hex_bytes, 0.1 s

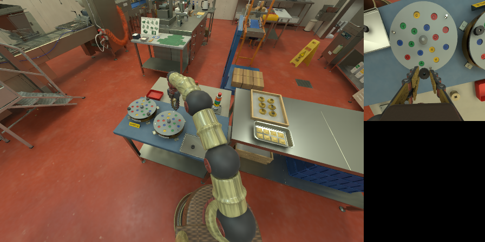R -57 741 729, 1 100 0, -86 1 51, 30. Camera 1764, 0 79 61, 100 0 0

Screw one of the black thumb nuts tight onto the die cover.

7DF85681F8187F97A0D9F
